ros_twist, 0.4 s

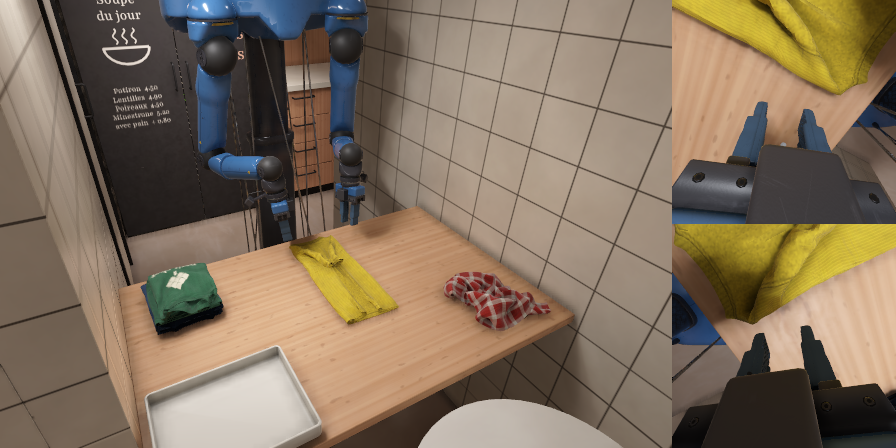R 310 -123 95, 17 11 -98, 95 -28 14, 36. L 328 101 95, 19 -11 -98, -95 -28 -15, 36. Base. Camera 1389 -536 829, -75 41 -52, 48 88 1

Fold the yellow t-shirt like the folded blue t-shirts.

right_twist: {linear: {x: -0.073, y: 0.079, z: -0.044}, angular: {x: -0.04, y: 0.16, z: 0.50}}
right_gripper: {position: 0.036}
left_twist: {linear: {x: -0.103, y: -0.116, z: -0.043}, angular: {x: 0.05, y: 0.17, z: -0.49}}
left_gripper: {position: 0.036}
cmd_vel: {linear: {x: 0.000, y: 0.000}, angular: {z: 0.000}}
